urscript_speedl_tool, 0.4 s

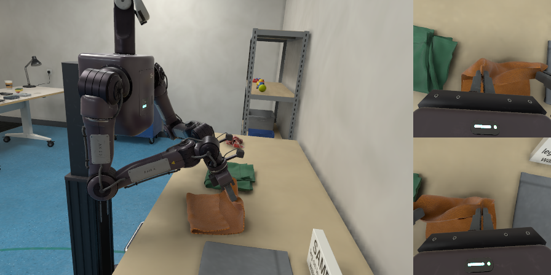R 123 494 904, 46 89 8, 19 0 -98, 4. L 108 487 1053, 51 86 2, 3 0 -100, 6. Base. Camera 1417, 2 29 96, 100 -6 0

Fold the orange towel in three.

speedl(in_tool([0.087, 0.023, 0.037, 0.01, -0.20, -0.03]), a=5) # right
rq_move(248) # right
speedl(in_tool([0.089, 0.010, 0.043, 0.02, -0.20, -0.03]), a=5) # left
rq_move(246) # left
set_base([0.000, 0.000, 0.000])
